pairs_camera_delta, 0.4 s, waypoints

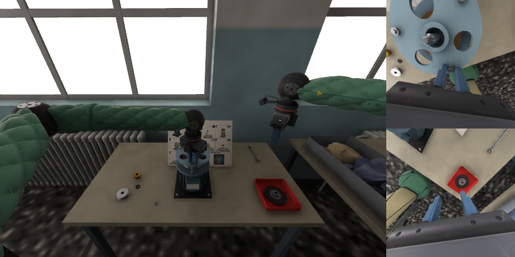R 326 41 582, 0 86 51, 64 -39 66, 46. L 0 148 663, 0 86 51, 82 29 -50, 20. Base. Head 0 30. Camera 704, 0 -86 -51

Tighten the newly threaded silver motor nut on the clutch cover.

R: position x=+0 y=+0 z=+0 | L: position x=+0 y=+0 z=+0 rotation rx=+0.0 ry=-43.6 rz=-25.7 | base forward=+0 left=+0 turn_left=+0.0 | head pan=-0.1 tilt=+0.1
